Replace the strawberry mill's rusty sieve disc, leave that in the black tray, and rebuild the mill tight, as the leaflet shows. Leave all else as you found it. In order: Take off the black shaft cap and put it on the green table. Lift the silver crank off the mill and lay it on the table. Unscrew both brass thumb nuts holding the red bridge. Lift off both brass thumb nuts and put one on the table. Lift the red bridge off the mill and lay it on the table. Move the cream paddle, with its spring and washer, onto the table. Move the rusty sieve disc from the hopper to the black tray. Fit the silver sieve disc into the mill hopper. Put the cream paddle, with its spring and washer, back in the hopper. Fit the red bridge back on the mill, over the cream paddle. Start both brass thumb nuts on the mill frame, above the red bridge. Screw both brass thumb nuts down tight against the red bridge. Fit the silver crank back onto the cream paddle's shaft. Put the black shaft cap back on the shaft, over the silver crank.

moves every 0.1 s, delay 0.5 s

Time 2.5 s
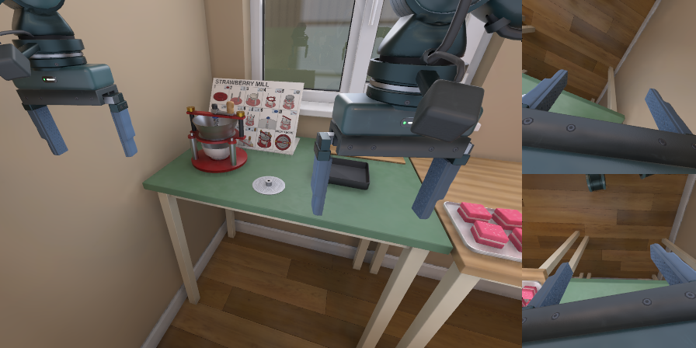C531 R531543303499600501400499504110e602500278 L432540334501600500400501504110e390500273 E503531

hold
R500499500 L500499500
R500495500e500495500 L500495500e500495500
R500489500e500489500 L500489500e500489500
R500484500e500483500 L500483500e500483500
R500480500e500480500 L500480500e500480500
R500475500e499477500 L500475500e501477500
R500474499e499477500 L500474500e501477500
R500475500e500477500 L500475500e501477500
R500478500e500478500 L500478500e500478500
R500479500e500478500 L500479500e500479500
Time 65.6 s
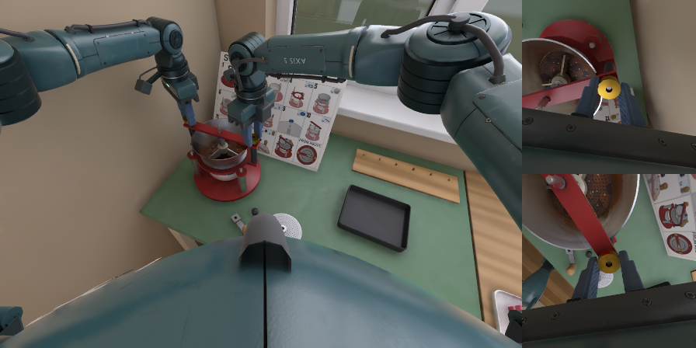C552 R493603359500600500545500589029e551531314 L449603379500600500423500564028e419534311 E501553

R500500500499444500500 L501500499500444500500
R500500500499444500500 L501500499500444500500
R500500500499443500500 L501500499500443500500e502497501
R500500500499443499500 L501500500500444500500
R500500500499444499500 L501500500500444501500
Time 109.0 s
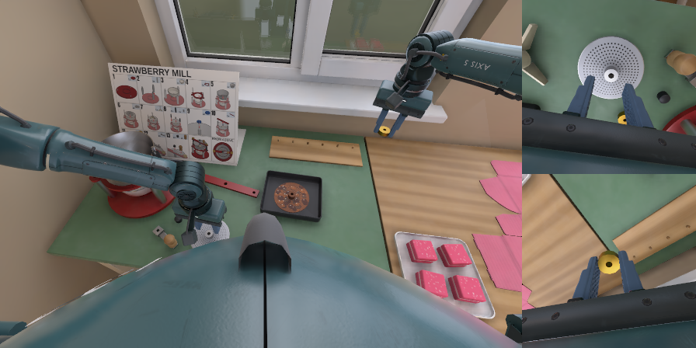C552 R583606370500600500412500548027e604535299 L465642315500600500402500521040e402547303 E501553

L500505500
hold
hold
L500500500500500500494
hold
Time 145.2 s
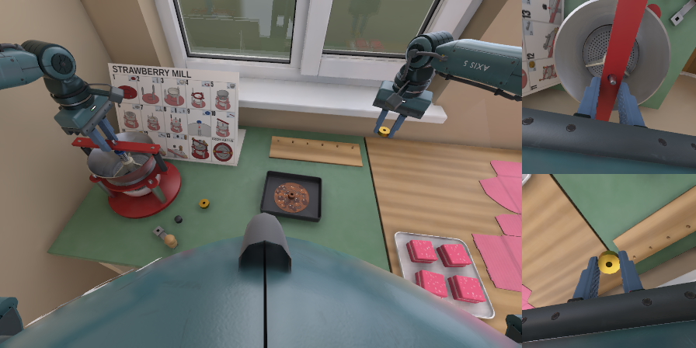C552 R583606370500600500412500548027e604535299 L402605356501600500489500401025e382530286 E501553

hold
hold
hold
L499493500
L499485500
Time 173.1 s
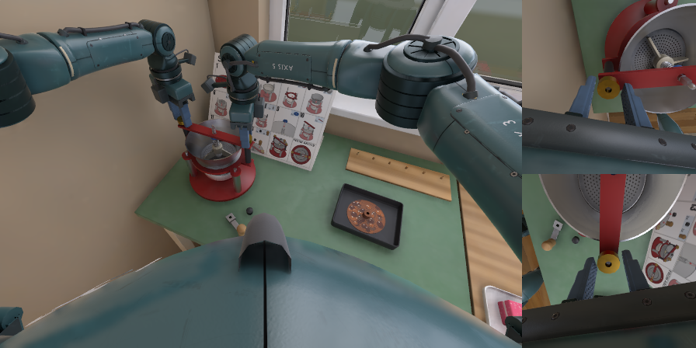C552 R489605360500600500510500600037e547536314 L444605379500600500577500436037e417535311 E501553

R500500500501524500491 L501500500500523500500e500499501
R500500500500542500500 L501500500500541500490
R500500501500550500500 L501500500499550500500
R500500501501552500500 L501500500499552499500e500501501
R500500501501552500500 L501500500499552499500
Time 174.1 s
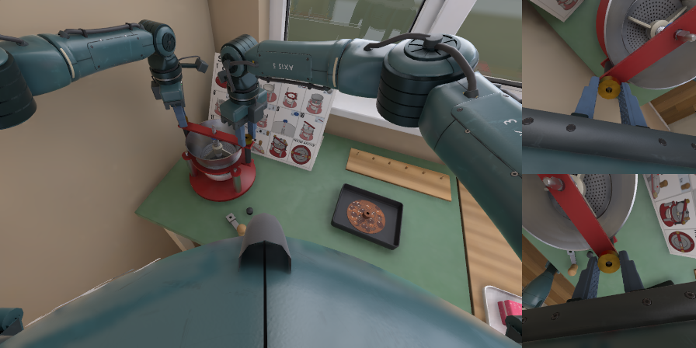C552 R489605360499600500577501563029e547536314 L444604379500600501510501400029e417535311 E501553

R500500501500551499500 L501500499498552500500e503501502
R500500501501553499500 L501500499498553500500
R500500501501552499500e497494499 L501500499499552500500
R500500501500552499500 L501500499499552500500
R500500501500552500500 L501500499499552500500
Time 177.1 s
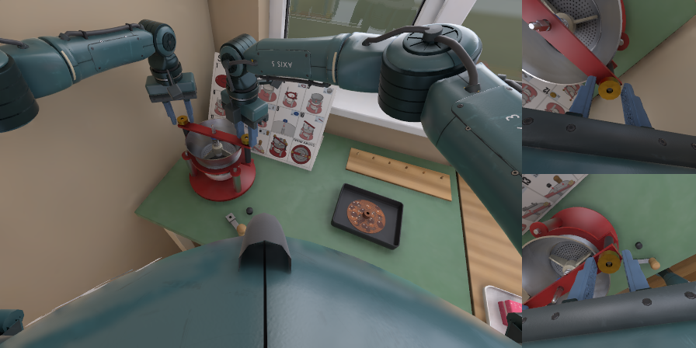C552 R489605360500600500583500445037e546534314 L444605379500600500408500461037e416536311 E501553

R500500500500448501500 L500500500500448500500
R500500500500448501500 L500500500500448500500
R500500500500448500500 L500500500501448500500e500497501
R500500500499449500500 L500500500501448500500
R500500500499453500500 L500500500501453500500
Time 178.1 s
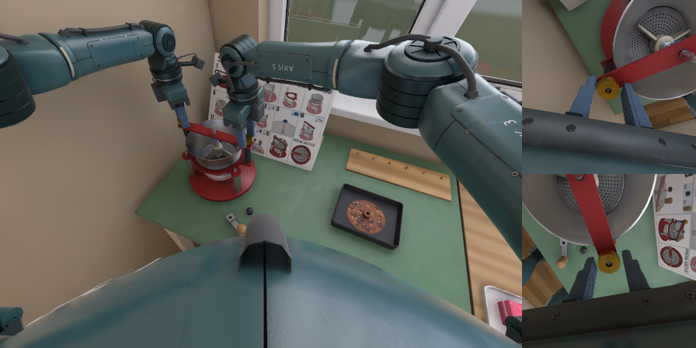C552 R489605360500600500536500593037e547537314 L444605379500600500558500419037e417535311 E501553

R500500500
hold
R500500500500505500500 L501500500500505500500
R500500500500524500500 L501500500500523500491e500498501
R500500500501542500500 L500500500500542500500
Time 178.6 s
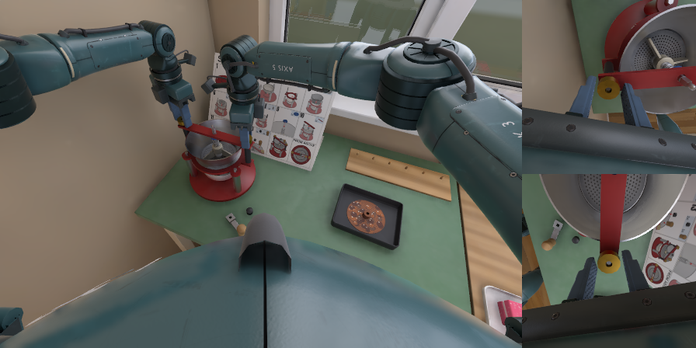C552 R489605360500600500510500600032e547537314 L444605379500600500577500436035e417535311 E501553

R500500500501550500500 L500500500499551500500
R500500501501552500500 L500500500499552500500
R500500500501552499500 L500500500499552500500e501500501
R500500500501553499500e498494500 L500500499499552500500
R500500500501552499500 L501500499499552500500
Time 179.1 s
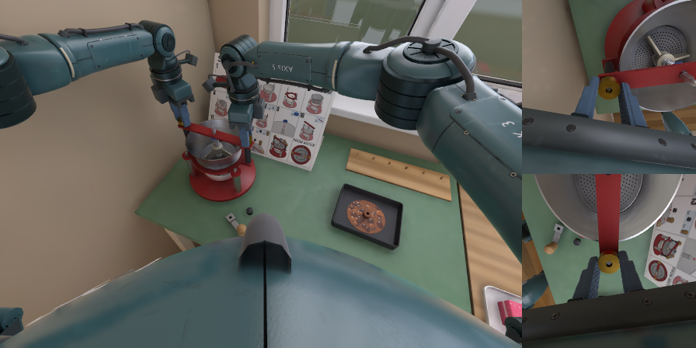C552 R489605360500600500532500595027e547537314 L444605379500600500561500421029e417535311 E501553

R500500500501552499500 L501500500499552500500
R500500500501552499500 L501500500499552500500
R500500501500553499500 L500500500498553500500
R500500500500552499500 L500500499498553500500e502501501
R500500500500552499500 L501500500499552500500
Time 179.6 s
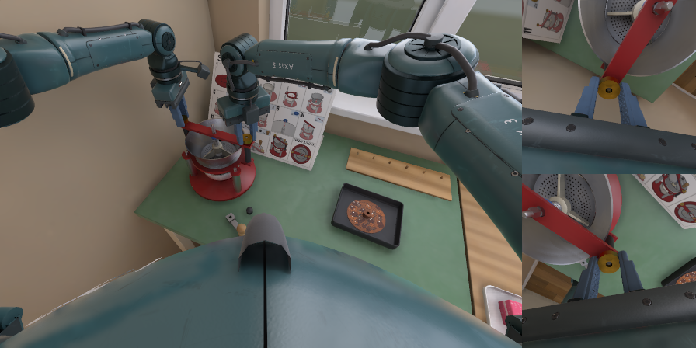C552 R489605360499600500596501530027e547535314 L444605379500600501472501404029e416535310 E501553

R500500500500552499500 L501500500499551501500
R500500500500552499500 L501500500499551500500
R500500500500552499500 L501500500499552500500e501498499
R500500500500552499500 L501500500500552500500
R500500501500552499500 L501500500500553500500
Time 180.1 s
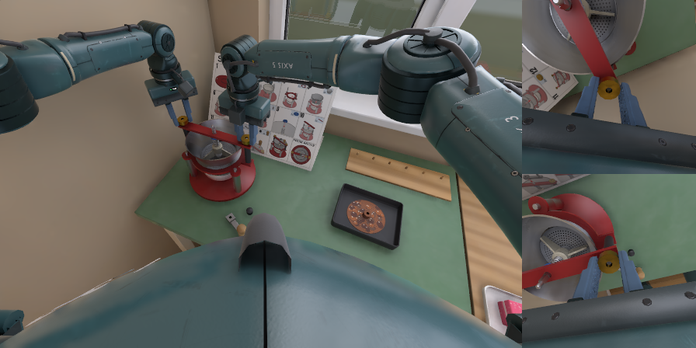C552 R489605360499600500585501448027e547534314 L444605379500600500409500458029e416537311 E501553

R500500501500547499500 L501500500499548500500
R500500500500529499500 L501500500499529500500
hold
hold
R500500501500500500510 L501500500500500500510
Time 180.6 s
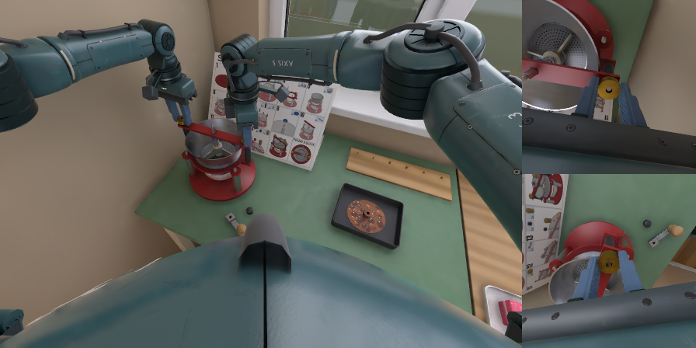C552 R489605360499600500498500400027e546532314 L444605379500600500418500557029e416537311 E501553

L501500500500500500508
hold
hold
hold
R500500499500487500500 L499500499500486500500
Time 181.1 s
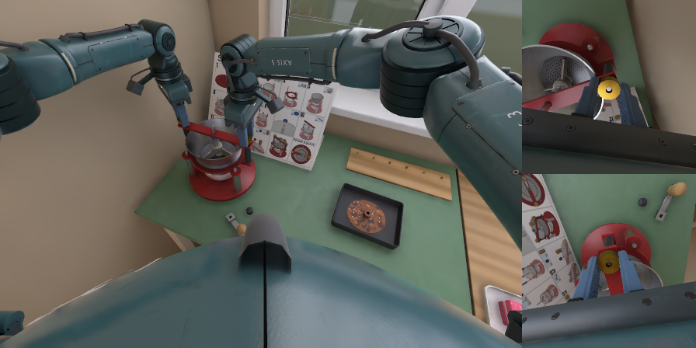C552 R489605360500600500464500407027e546532314 L444605379500600500443500582029e416538311 E501553

R500500499500466500500 L500500500500466500500e501496500
R500500500500453500500 L500500500500453500500
R500500500500449500500 L500500500501449500500
R500500500500448500500 L500500500501448500500
R500500500500448500500 L500500500501448500500e500499501
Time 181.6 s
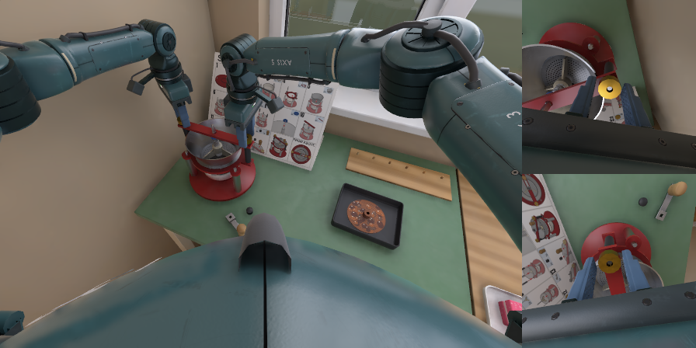C552 R489605360500600500465500406037e545532314 L444605379500600500441500581037e416538311 E501553

R500500500499447500500e500501499 L500500500500447500500
R500500500499448500500 L500500500500448500500
R500500501500448500500 L500500500501448500500
R500501500500448500500 L500500500501448500500e500498501
R500500500500448500500 L500500500501448500500
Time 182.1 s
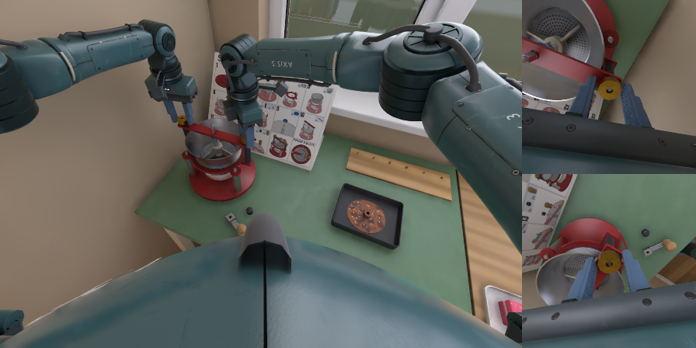C552 R489605360500600500556500417037e546534314 L444605379500600500400500499037e416537311 E501553

R500500500500448500500 L500500500500448500500
R500500500500448500500 L500500500500448500500e501497500
R500500500499448500500 L500500500500448500500
R500500500499448500500 L500499500501448500500
R500500500500448501500 L500500500501448500500
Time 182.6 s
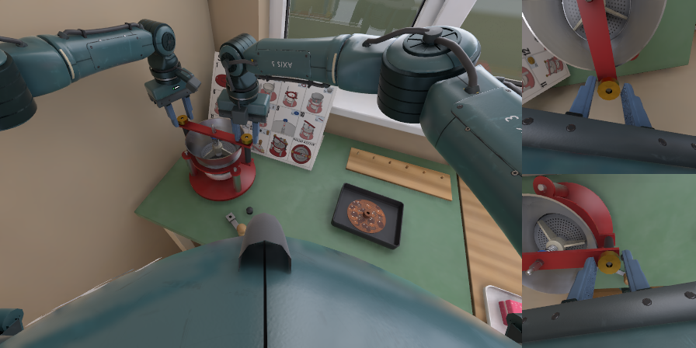C552 R489605360500600500600500497037e546534314 L444604379500600500442500418037e416536311 E501553

R500500500500448501500 L500500500501448500500
R501500500499448500500 L500501500500448500500e502496501
R500500500499462500500 L500501500500462500500
R499500500500482500500 L500499500500482500500
hold
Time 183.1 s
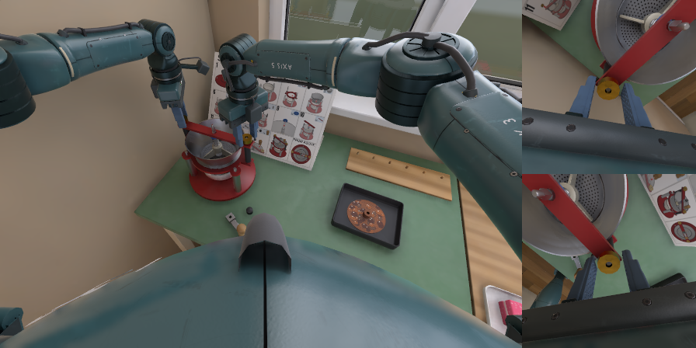C552 R489605360500600500560500580037e547536314 L444604379500600500533500406037e417535311 E501553

R500500500500500500484 L500500500500500500484
R501500500500500500500 L500500500
hold
hold
hold
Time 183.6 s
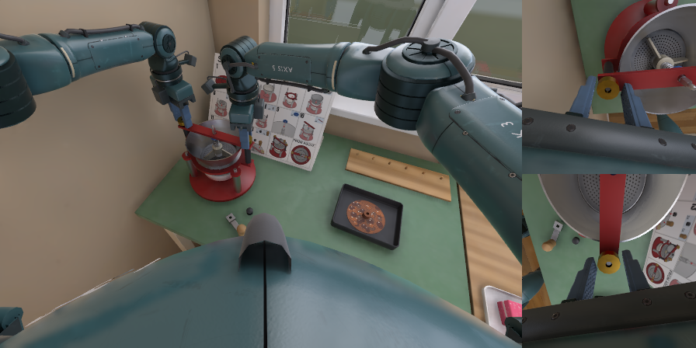C552 R489606360500600500510500599037e547537314 L444606379500600500577500436037e417535311 E501553

R500500500500513500500 L501500500500513500500
R500500500500534500490 L501500500500533500500
R500500500501548500500 L501500500499547500500
R500500500501552500500 L501500500499552500500e501500500
R500500500501551499500 L501500500499552500500
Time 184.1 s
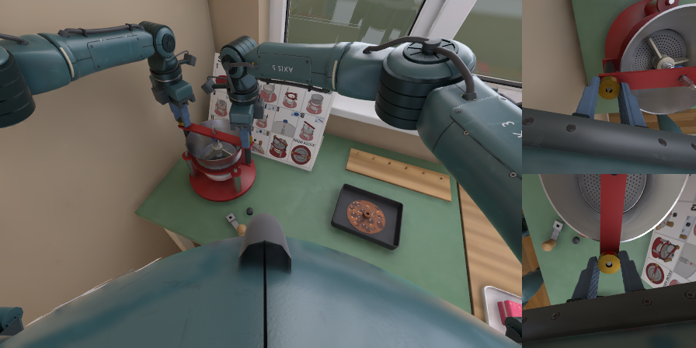C552 R489606360500600500510500599029e547537314 L444606379500600500577500436027e417535311 E501553

R500500500501552499500 L501500500499553500500
R500500500501552499500 L501500499499552500500
R500500500501552499500 L501500499499552500500e500500500
R500500500501552499500 L501500499499552500500
R500500500500552499500 L501500499498552500500
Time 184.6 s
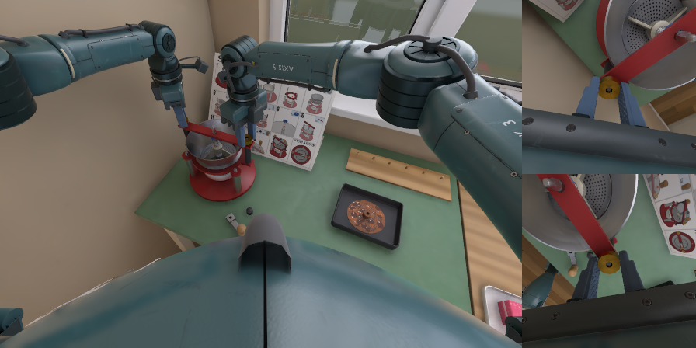C552 R489605360499600500571501570029e547536314 L444605379500600500519500402027e417535311 E501553

R500500500500551499500 L501500499498552500500
R500500500500551499500e497494500 L501500499498552500500e502500501
R500500500500552499500 L501500499499552500500
R500500500500553499500 L500500499499552500500
R500500500500552499500 L500500499499552501500
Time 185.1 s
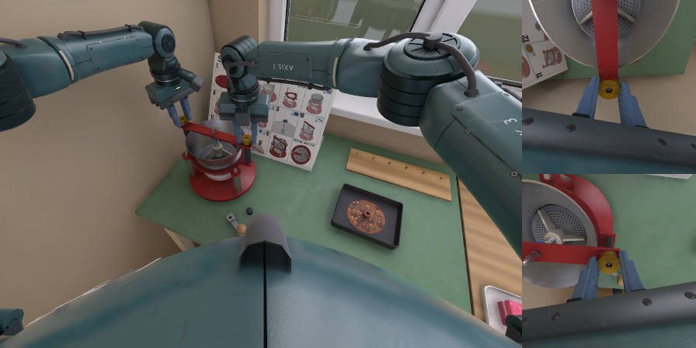C552 R489605360499600500599501483029e547536314 L444605379500600501431501427027e416536310 E501553

R500500500500552499500 L500500499499552501500e502500502
R500500500500552499500 L500500499498552501500
R500500501500552499500 L500500499499552501500
R500500501500539500500 L500500499499539501500
R500500501500518500500 L500500499499518501500
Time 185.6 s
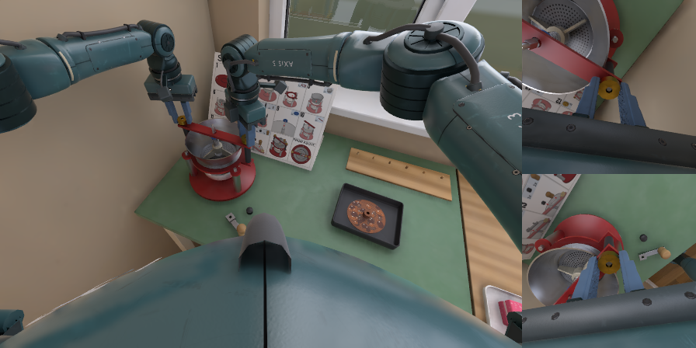C552 R489605360499600500544500410029e546533314 L444605379500600501401500513027e416537310 E501553

hold
hold
R500500501500500500510 L500500500500500500510
R500500501500500500508
hold
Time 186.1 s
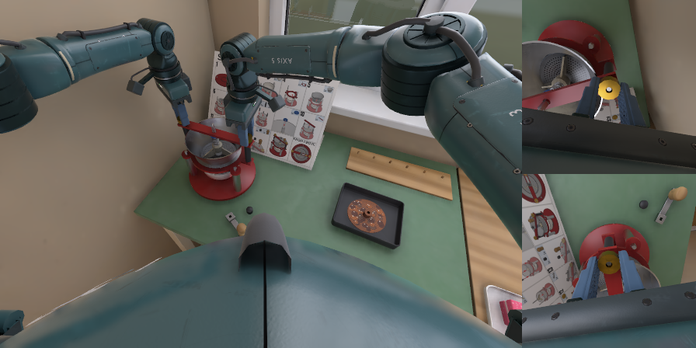C552 R489604360500600500465500406029e546531314 L444604379500600500441500581027e416537310 E501553

hold
R500500499500495500500 L500500500500494500500
R500500500500477500500 L500500500500476500500e501496500
R500500500500458500500 L500500500500459500500
R500500500500449500500 L500500500500450501500
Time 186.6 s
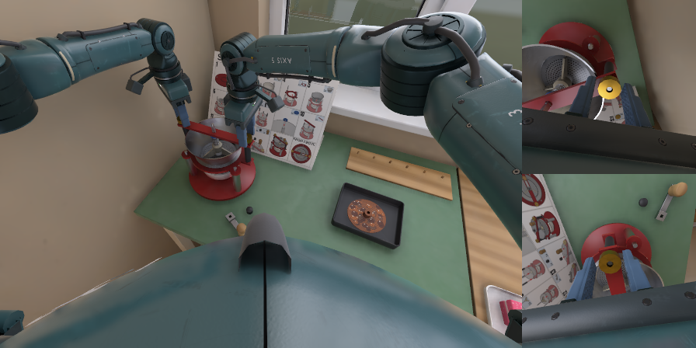C552 R489604360500600500464500407039e545531314 L444604379500600500443500582037e416537310 E501553

R500501500500448500500 L500501499500448500500
R500500500500448500500 L500500500501448500500e499497500
R500500500500448500500 L499500500501448500500
R500500500499448500500 L500499500500448500500
R500500500499449500500 L500499500500448500500
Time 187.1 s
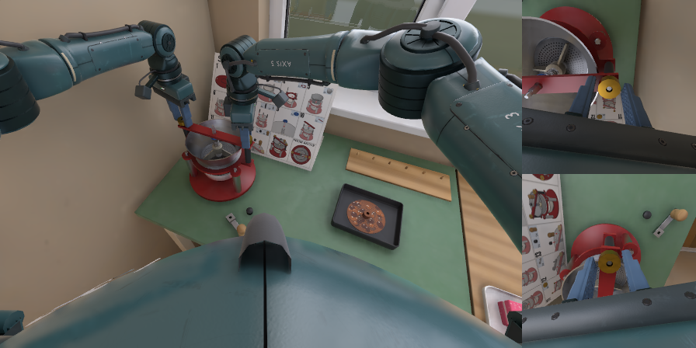C552 R489606360500600500504500400037e545533314 L444605379500600500415500553037e416537311 E501553

R499500500500448500500 L500500500500448500500e501496500
R500500500500448500500 L500500500501448500500
R500500500500448501500 L500499500501448500500
R500500500499448500500 L500501500500448500500
R500500500499448500500 L500500500500449500500e501498501
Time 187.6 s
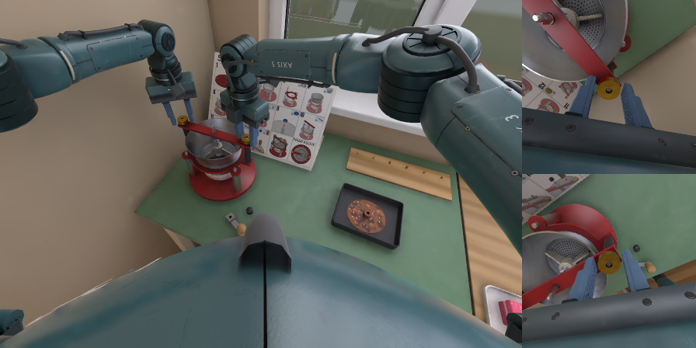C552 R489605360500600500583500445037e546534314 L444605379500600500408500462037e416537311 E501553

R500500500500449500500 L500500500500449501500
R500500500500448501500 L500499500501447501500
R500499500500448500500 L501500500501448500500e500497501
R500500500500448500500 L500501500501449500500
R500500500499453500500 L500500500500453500500
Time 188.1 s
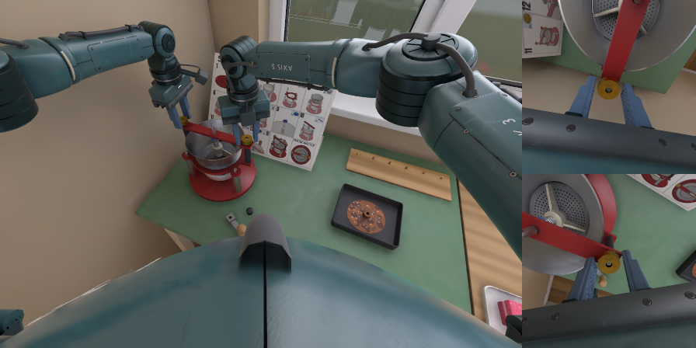C552 R489605360500600500594500535037e546536314 L444606379500600500477500403037e416537311 E501553

R501501500499472500500 L500500500500471500500
R500500500500490500500
hold
R500499501500500500484 L500500500500500500484
hold
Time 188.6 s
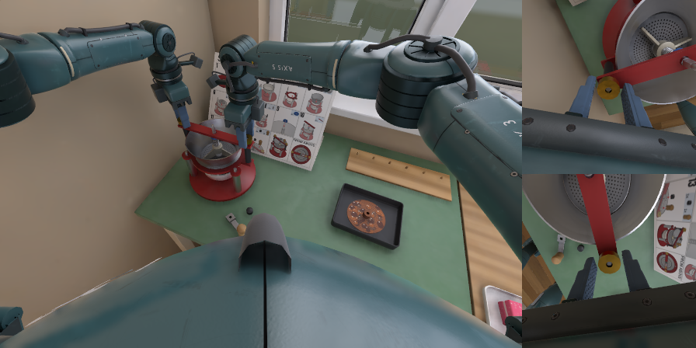C552 R489605360500600500526500596037e547536314 L444605379500600500565500424037e417535311 E501553

hold
hold
R500500500501505500500 L500500500500505500500
R500500500501523500491 L500500500500523500500
R500500501500542500500 L500500500500542500490e499499500
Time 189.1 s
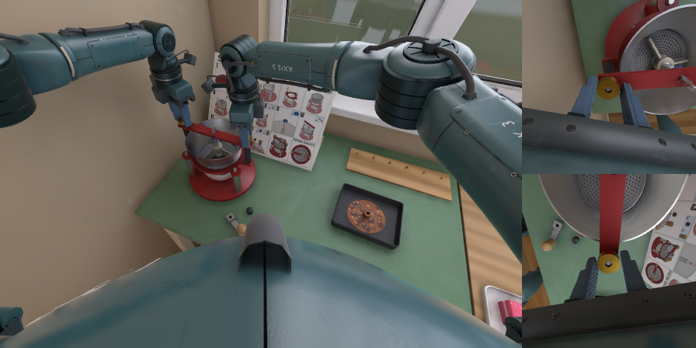C552 R489605360500600500510500599030e547537314 L444605379500600500577500436030e417535311 E501553

R500500501501551500500 L500500500499551500500
R500500501501551500500 L501500500499551500500
R500500501501552500500 L501500500499552500500
R500500501501552499500 L500500500499552499500e499499499
R500500501501552499500 L500500499499553499500
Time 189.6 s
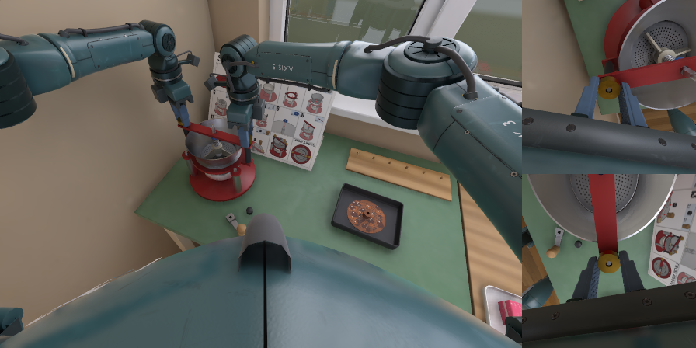C552 R489605360500600500532500595029e547537314 L444605379500600500561500421029e417535311 E501553

R500500501501552499500e498494500 L500500500499552500500
R500500501501553499500 L501500500499552500500
R500500501501552499500 L501500500498552500500
R500500501500552499500 L500500500498552501500
R500500501500551500500 L500500500499551501500e502499501
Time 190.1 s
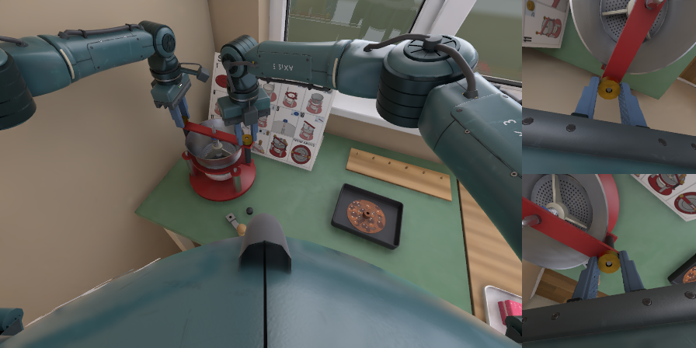C552 R489605360499600500595501530029e547536314 L444605379500600501472501404029e416536311 E501553

R500500500500552499500 L500500500499552500500
R500500501500552499500 L501500500499552500500
R500500501500552500500 L500500500499552501500
R500500501500552500500 L501500500499552500500e501499499
R500500501500552500500 L501500500499553500500
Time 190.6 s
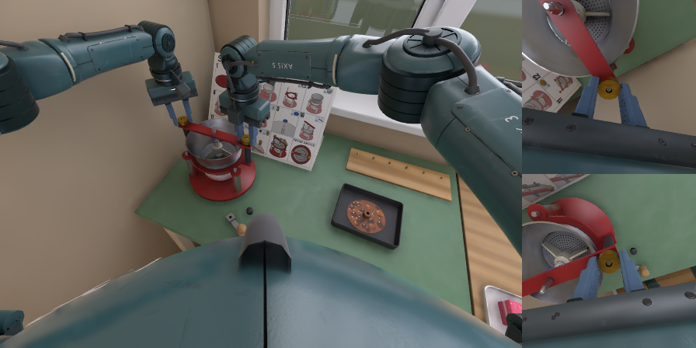C552 R489605360499600500580500440029e546534314 L444605379500600501406500467029e416537311 E501553

R500500500500548499500 L501500500500548500500
R500500500500529499500 L501500500500529500500
R500500501501510500500
hold
L501500500500500500500
